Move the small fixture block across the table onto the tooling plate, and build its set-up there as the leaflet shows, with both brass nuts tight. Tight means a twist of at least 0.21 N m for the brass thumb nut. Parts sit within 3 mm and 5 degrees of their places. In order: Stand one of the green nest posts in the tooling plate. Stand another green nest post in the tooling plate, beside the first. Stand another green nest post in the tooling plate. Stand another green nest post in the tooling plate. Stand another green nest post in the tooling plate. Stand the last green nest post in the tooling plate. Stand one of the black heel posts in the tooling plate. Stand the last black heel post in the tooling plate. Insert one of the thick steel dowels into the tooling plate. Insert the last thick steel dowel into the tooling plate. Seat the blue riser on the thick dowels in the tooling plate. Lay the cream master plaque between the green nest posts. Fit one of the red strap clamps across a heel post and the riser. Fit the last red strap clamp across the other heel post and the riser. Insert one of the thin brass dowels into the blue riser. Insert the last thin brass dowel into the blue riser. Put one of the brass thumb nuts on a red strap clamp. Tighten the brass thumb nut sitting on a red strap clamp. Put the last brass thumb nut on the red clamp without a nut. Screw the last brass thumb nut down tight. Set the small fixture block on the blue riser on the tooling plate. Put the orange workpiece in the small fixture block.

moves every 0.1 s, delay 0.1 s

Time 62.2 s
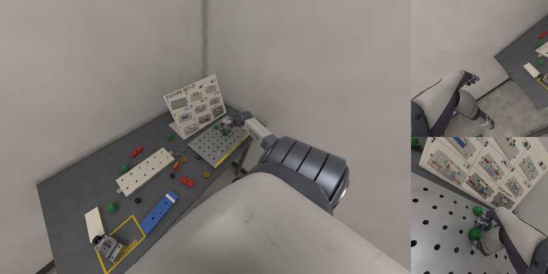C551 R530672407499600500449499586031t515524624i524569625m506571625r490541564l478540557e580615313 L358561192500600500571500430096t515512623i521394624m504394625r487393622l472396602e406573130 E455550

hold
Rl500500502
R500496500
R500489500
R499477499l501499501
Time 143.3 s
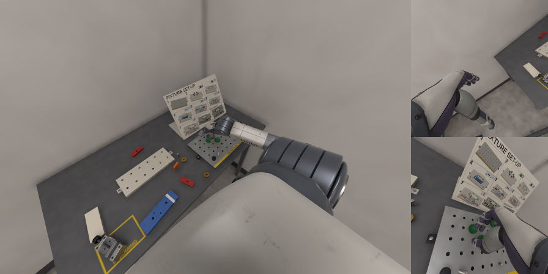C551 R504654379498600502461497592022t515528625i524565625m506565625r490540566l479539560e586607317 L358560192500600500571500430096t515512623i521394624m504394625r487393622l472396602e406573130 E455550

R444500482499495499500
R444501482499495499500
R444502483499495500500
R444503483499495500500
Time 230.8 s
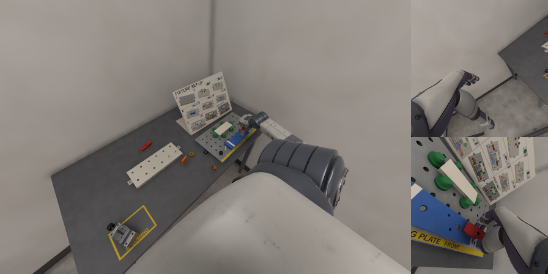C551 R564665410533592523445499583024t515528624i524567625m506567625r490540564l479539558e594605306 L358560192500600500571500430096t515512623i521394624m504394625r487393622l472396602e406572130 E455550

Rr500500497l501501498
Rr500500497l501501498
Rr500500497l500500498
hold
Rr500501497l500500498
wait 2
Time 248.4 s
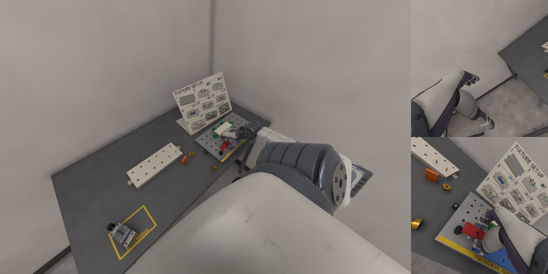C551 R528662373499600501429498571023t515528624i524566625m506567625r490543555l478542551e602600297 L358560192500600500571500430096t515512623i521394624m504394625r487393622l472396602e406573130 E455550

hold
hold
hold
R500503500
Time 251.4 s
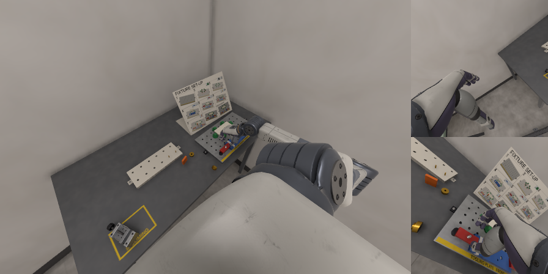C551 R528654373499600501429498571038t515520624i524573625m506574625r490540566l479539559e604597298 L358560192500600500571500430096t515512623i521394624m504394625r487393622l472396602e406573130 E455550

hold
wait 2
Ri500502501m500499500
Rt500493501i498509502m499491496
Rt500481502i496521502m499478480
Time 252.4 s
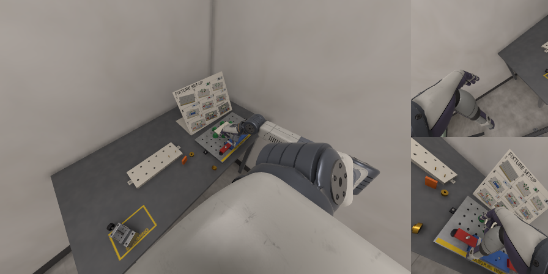C551 R528653373499600501429499571060t515497626i519599626m505546594r490540566l479539559e604597298 L358560192500600500571500430096t515512623i521394624m504394625r487393622l472396602e406573130 E455550

Rm500500497
hold
hold
R491499500t501514502i500485502
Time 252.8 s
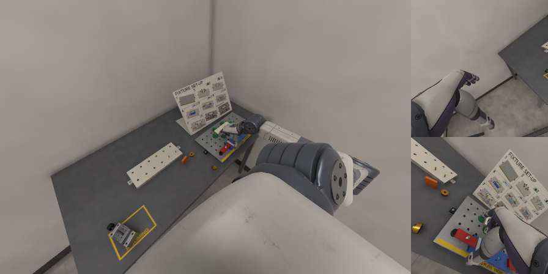C551 R528653373499600501429499571071t515488623i515606623m506543575r490540566l479539559e604597298 L358560192500600500571500430096t515512623i521394624m504394625r487393622l472396602e406573130 E455550

R479498499t501517499i500481497
R462497499t501516496i500484495
R451496498t500511489i501486483
R442495498500500499500t501511485i501489486
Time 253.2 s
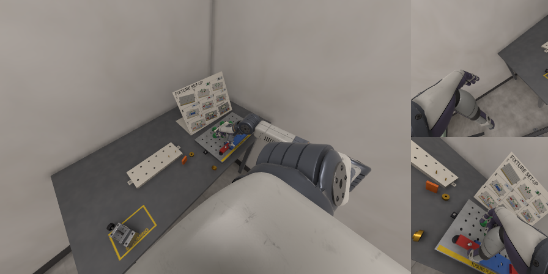C551 R520652373499600501429499571045t516505622i515586621m506543575r490540566l479539559e601599302 L358560192500600500571500430096t515512623i521394624m504394625r487393622l472396602e406572130 E455550

R438495498t501512487i501490490
R437497498t501513493i501491498
R438499498i501488500
R437501497t501510499i501490500
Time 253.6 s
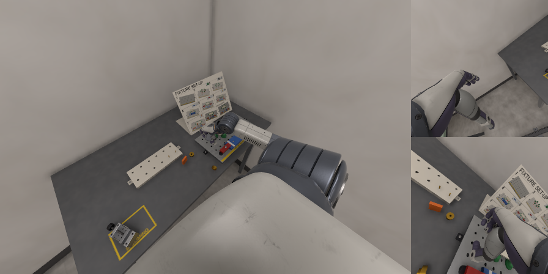C551 R498651372500600501429499571023t517520607i517572608m506543575r490540566l479539559e587608314 L358560192500600500571500430096t515512623i521394624m504394625r487393622l472396602e406572130 E455550

R438502497500500500500i501495500
R436505497t500505500i500497500
R438507498t499498500
R442514498500500500500t500497499i501495498m500500498r500500499l500500499
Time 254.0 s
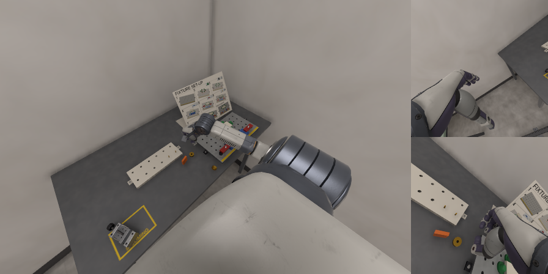C551 R473652370500600500429500571009t518529606i518563608m506543575r490540566l479539559e565618321 L358560192500600500571500430096t515512623i521394624m504394625r487393622l472396602e406572130 E455550

R449523497t500502500i500499500m500501500r500500501l500500501
R466534498r500500501
R484541499m500500501
R497537500t500501499i500498499r500500499l500500499
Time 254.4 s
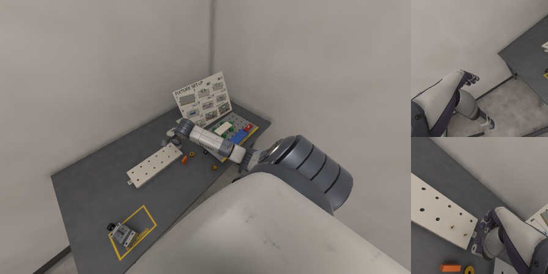C551 R453660369501600500429501571008t517530607i518562608m506544574r490540566l479539560e546624321 L358560192500600500571500430096t515512623i521394624m504394625r487393622l472396602e406572130 E455550

R501529499t500501500i500500499r500500499l500499500
R501515500i500501500
R501506500
hold
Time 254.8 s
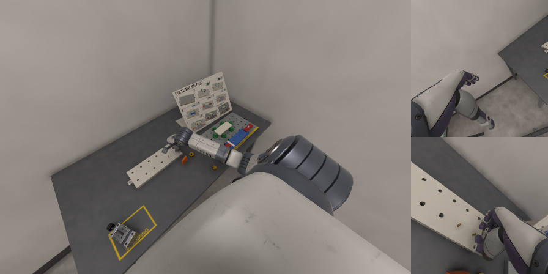C551 R452671369500600500429500571006t517532607i518562607m506543574r490540566l479539560e545626318 L358560192500600500571500430096t515512623i521394624m504394625r487393622l472396602e406572130 E455550

hold
hold
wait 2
R501507501499500500500
R501513502
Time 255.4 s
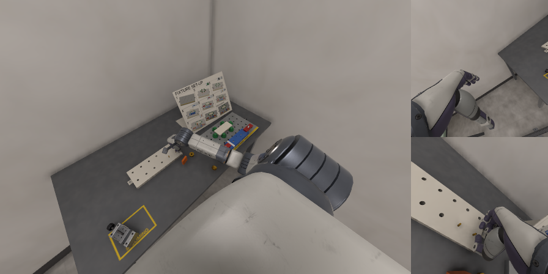C551 R452672369500600500429500571006t517532607i518562608m506543574r490540566l479539560e545626318 L358560192500600500571500430096t515512623i521394624m504394625r487393622l472396602e406573130 E455550

R501516501499500499500
R500514500
R500509500
R500504500
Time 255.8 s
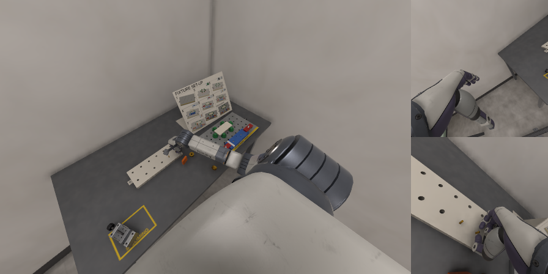C551 R453677370501600499429501571006t517532607i518562608m506543574r490540566l479539560e544627317 L358560192500600500571500430096t515512623i521394624m504394625r487393622l472396602e406572130 E455550

R500501500
Rt500505500i500495500
hold
Ri500495500
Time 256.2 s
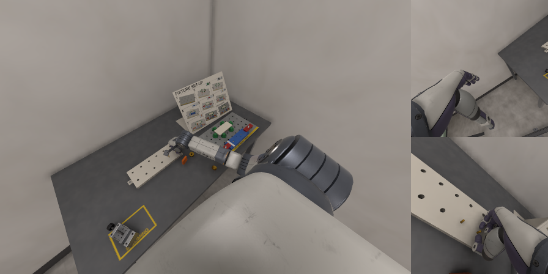C551 R453678370501600499429501571005t517533607i518562608m506543574r490540566l479539560e544627317 L358560192500600500571500430096t515512623i521394624m504394625r487393622l472396602e406573130 E455550

Ri501495500
Ri500495500
Rt501501500i501495500
Rt500498499i500499499
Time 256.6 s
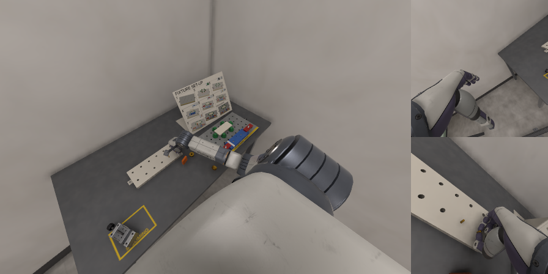C551 R453678370501600499429501571000t517537607i519556608m506543574r490540566l479539560e544627317 L358560192500600500571500430096t515512623i521394624m504394625r487393622l472396602e406573130 E455550

Rt500500498i500499498m500500498r500501498l501501498
Rt500502498i500497498m500500497r500500497
Rm500500497l501500497
Rm500500497r500500497l500500498
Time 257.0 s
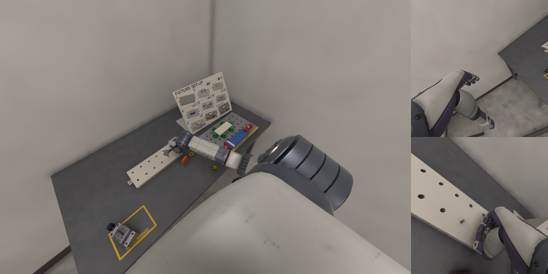C551 R453678370501600499429501571000t517536606i519554607m506543573r490540564l479539559e544627317 L358560192500600500571500430096t515512623i521394624m504394625r487393622l472396602e406572130 E455550

Rm500500497l500500498
hold
Rr500501499l500501499
hold
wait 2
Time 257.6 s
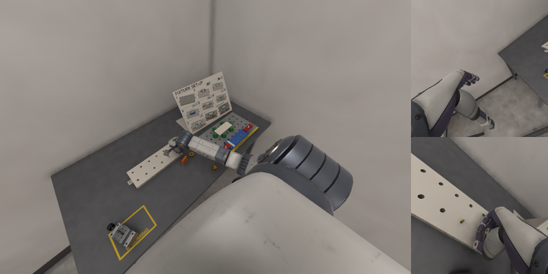C551 R453678370501600499429501571000t517536606i519553608m506543569r491541561l479540555e544627317 L358560192500600500571500430096t515512623i521394624m504394625r487393622l472396602e406572130 E455550

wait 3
R500497500
R500493500
R500490500
R500490500
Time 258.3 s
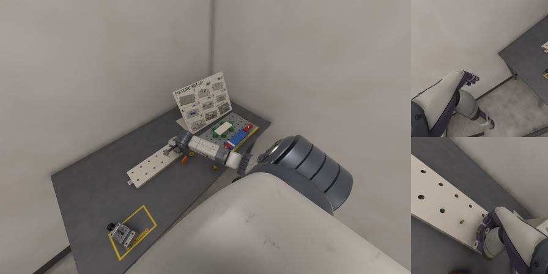C551 R453677370501600499429501571000t517536606i519553608m506543569r491541561l479540555e544627317 L358560192500600500571500430096t515512623i521394624m504394625r487393622l472396602e406572130 E455550

R500489500
R500488500
R500485500
R501480500
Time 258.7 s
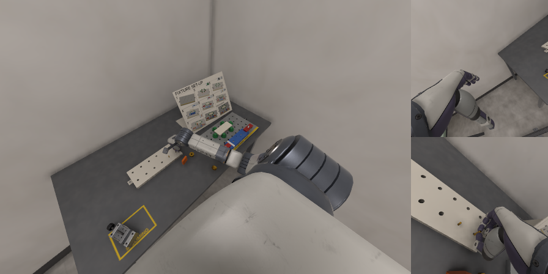C551 R453673370501600499429501571000t517536606i519553608m506543569r491541561l479540555e545626318 L358560192500600500571500430096t515512623i521394624m504394625r487393622l472396602e406573130 E455550

R506469502
R514462505
R530469509
R545482513
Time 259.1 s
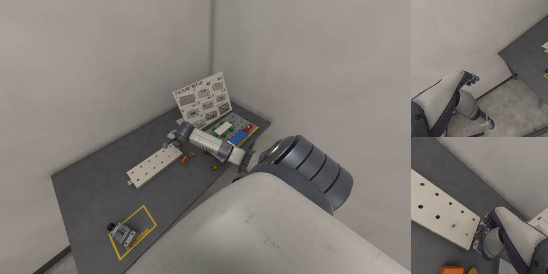C551 R455662371501600499429501571000t517536606i519553608m506543569r491541561l479540555e547624321 L358560192500600500571500430096t515512623i521394624m504394625r487393622l472396602e406573130 E455550

R555492516
R557494517
R557495517
R557496517
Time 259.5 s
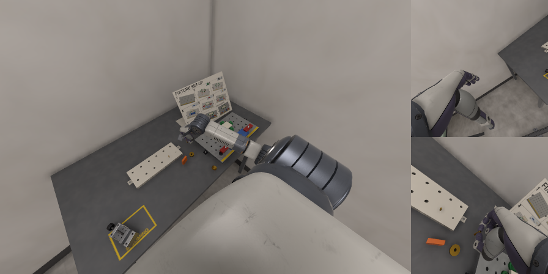C551 R471657376501600499429501571000t517536606i519553608m506543569r491541561l479540555e564618322 L358560192500600500571500430096t515512623i521394624m504394625r487393622l472396602e406573130 E455550

R556497517499500500500
R557498516
R557499516
R557500517499500500500
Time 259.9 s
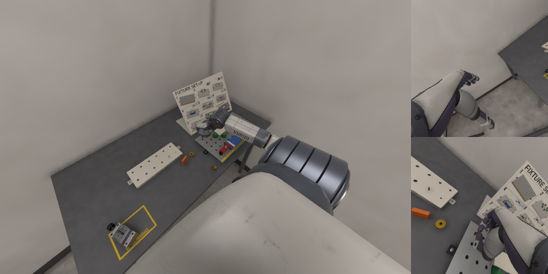C551 R496655383501600499429501571000t517536606i519553608m506543569r491541561l479540555e582607321 L358560192500600500571500430096t515512623i521394624m504394625r487393622l472396602e406573130 E455550

R556501517
R556502517499500499500e524479490
R556503516498500499500
R556504517
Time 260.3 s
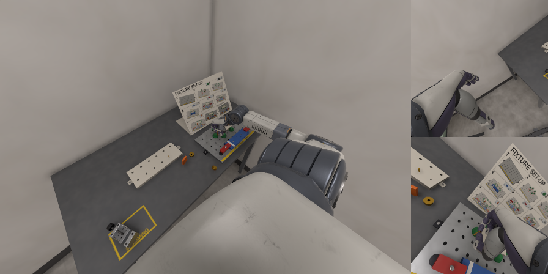C551 R518655390501600498429502570000t517536606i519553608m506543569r491541561l479540555e594597317 L358560192500600500571500430096t515512623i521394624m504394625r487393622l472396602e406573130 E455550

R557504517499500499500
R555506516499500499500
R545516513
R532527509499500500500
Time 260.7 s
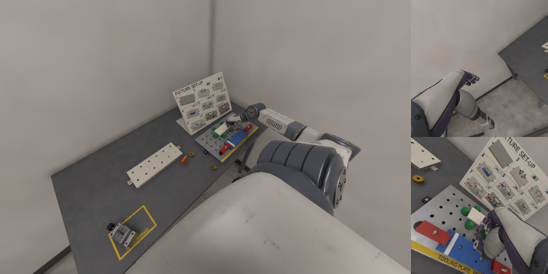C551 R540657396501600496429504570000t517536606i519553608m506543569r491541561l479540555e600592314 L358560192500600500571500430096t515512623i521394624m504394625r487393622l472396602e406573130 E455550

R516530505
R506524502
R500513500500500499500
hold
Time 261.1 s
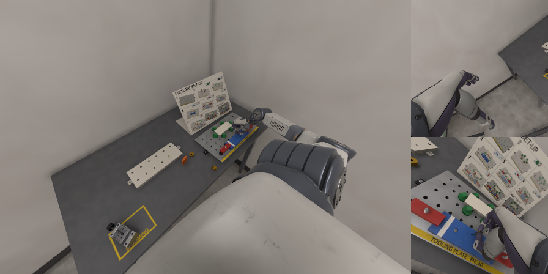C551 R549667398501600495429504570000t517536606i519553608m506543569r491541561l479540555e598596313 L358560192500600500571500430096t515512623i521394624m504394625r487393622l472396602e406573130 E455550

hold
R500500500
hold
hold
hold
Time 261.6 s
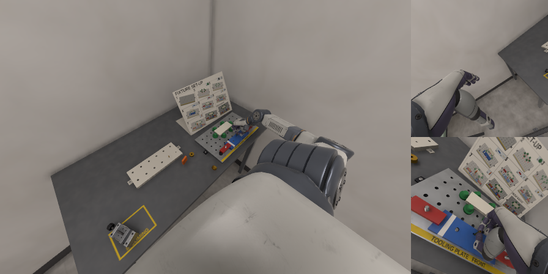C551 R548668399502600495429505570000t517536606i519553608m506543569r491541561l479540555e597596314 L358560192500600500571500430096t515512623i521394624m504394625r487393622l472396602e406572130 E455550

R500500500501500501500
R500500500501500502500
R500501500502500503500
R500501500502500503500
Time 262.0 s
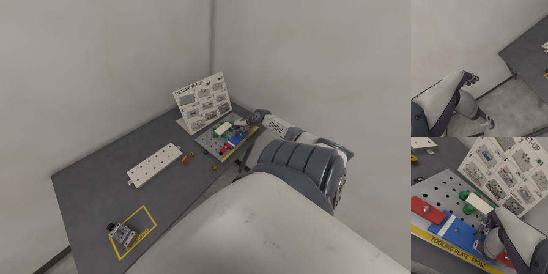C551 R548668399500600496429503570000t517536606i519553608m506543569r491541561l479540555e597597313 L358560192500600500571500430096t515512623i521394624m504394625r487393622l472396602e406572130 E455550

R500501499502500503500
R501501500502500503500
R500501500502500503500
R500501500502500503500
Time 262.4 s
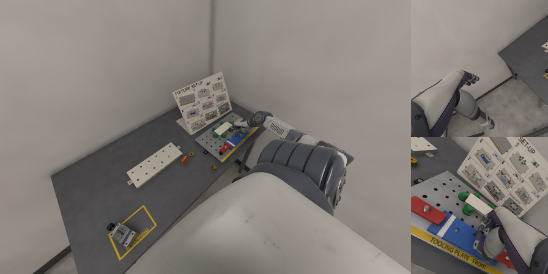C551 R548668399496600499429498570000t517536606i519553608m506543569r491541561l479540555e597599311 L358560192500600500571500430096t515512623i521394624m504394625r487393622l472396602e406572130 E455550

R500502500502500503500
R500504500
R500505500
R500505500
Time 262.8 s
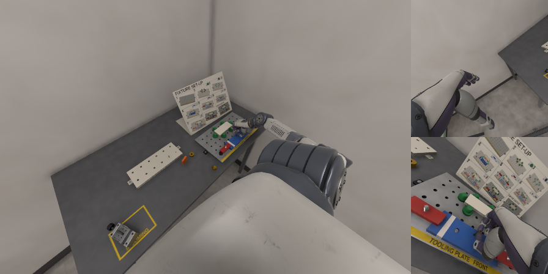C551 R548669399493600501429494570000t517536606i519553608m506543569r491541561l479540555e596601309 L358560192500600500571500430096t515512623i521394624m504394625r487393622l472396602e406572130 E455550

R500504500
hold
hold
Rt501501500i501497498
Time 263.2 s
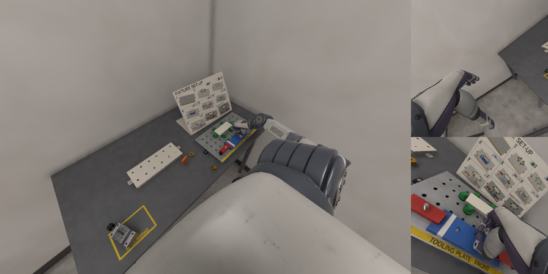C551 R548670399493600501429494570000t517536606i519553608m506543569r491541561l479540555e596602309 L358560192500600500571500430096t515512623i521394624m504394625r487393622l472396602e406572130 E455550

hold
hold
R500503500
R500506500
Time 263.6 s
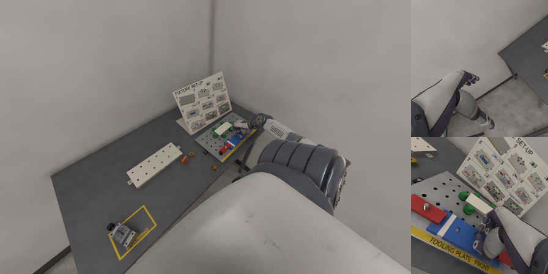C551 R548670399493600501429494570000t518536606i520552607m506543569r491541561l479540555e596602309 L358560192500600500571500430096t515512623i521394624m504394625r487393622l472396602e406572130 E455550

R500508500
R500507500i500499499
R500505500t500501500i500499500
Rt500499500i500501500
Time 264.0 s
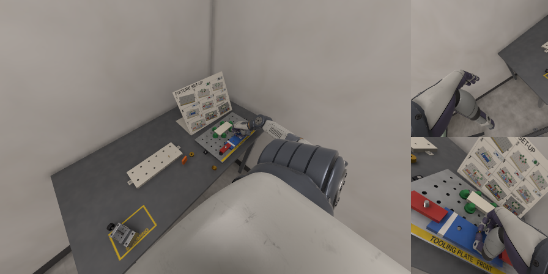C551 R548673399493600501429495570000t518536606i519553607m506543569r491541561l479540555e595603309 L358560192500600500571500430096t515512623i521394624m504394625r487393622l472396602e406572130 E455550

Rt500496500i500503500
Rt500494502i500505500
Rt500496501i500504500
Rt500499500i499505500m500500501r500500501l500500501
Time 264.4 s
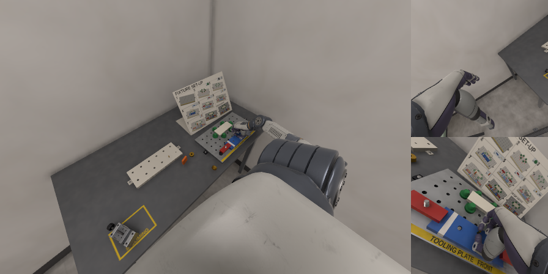C551 R548673399493600501429494570003t518532607i519557607m506543569r491541561l479540555e594603309 L358560192500600500571500430096t515512623i521394624m504394625r487393622l472396602e406572130 E455550

hold
hold
hold
R500493500
R500484500
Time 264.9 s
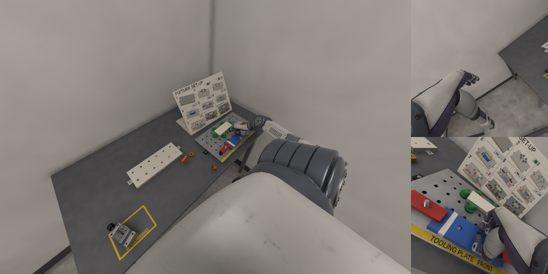C551 R548674399493600501429495570005t518532606i518561607m506543569r491541562l478540556e594603309 L358560192500600500571500430096t515512623i521394624m504394625r487393622l472396602e406572130 E455550

R500472500t500501500m500500502r500500502l500499501
R497466499t499500500i500501500m500500503l500499502
R482466494m500500503r500499503l500499503
R465472488t500499500m500500502r499500502
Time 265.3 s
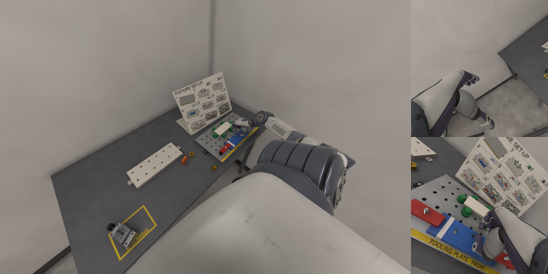C551 R548664399493600501429494570005t518532606i518561607m506543571r491541563l478539557e598599309 L358560192500600500571500430096t515512623i521394624m504394625r487393622l472396602e406572130 E455550

R452482483500500499500i499501500m500500502r499500502
R445489481r500500501
R443493480500500499500
R444494480l501500500
